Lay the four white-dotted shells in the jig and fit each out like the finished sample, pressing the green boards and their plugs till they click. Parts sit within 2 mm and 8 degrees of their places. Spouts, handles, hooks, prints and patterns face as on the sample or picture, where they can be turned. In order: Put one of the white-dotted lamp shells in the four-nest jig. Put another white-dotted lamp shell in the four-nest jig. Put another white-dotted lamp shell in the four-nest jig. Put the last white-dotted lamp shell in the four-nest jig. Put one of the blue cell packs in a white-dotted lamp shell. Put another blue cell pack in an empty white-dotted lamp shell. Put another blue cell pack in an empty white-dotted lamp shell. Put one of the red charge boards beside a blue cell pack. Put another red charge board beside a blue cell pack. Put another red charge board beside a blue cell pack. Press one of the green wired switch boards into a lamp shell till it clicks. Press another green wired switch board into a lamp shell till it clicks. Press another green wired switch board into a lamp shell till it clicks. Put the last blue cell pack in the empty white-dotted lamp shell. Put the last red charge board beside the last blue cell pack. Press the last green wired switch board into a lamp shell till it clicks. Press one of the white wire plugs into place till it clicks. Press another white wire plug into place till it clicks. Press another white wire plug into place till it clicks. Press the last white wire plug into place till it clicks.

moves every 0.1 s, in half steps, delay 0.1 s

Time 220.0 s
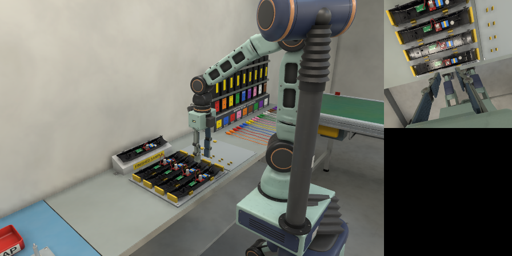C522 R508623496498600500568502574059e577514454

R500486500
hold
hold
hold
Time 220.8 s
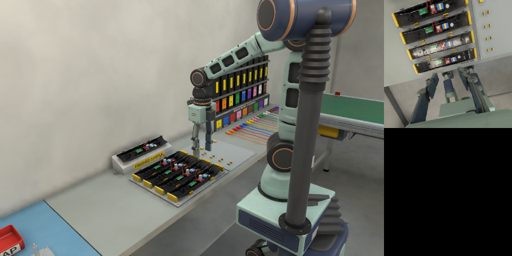C522 R508620496498600499568502574060e578514455

hold
hold
hold
hold
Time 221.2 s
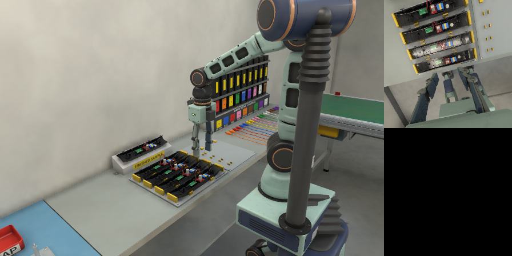C522 R508620496498600500568502574060e578514455

done
